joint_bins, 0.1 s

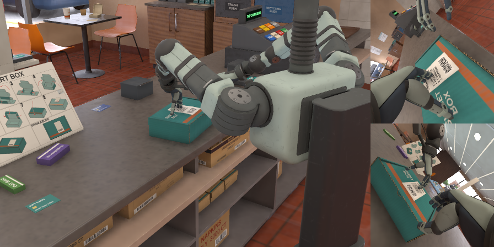R joints 130 31 18 100 -16 0 -61, 594 -141 1074, 27 23 -94, 68 64 35, 47, tips 13 10 104, 18 69 105, 3 69 105, -11 70 102. L joints 113 6 38 63 15 -28 -58, 637 30 1035, -3 6 -100, -63 77 6, 81, tips 12 10 103, 17 -88 105, 3 -90 105, -11 -90 102. Torso joints 816. Base. Camera -715 884 1654, 77 -51 -39, -56 -83 -2

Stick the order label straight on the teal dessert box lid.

121 121 129 112 131 112 131 167 128 128 128 128 128 128 128 128 128 128 128 128 128 128 128 128 128 128 128 255 128 128 128 128 128 128 128 128 128 128 128 128 128 128 128 128
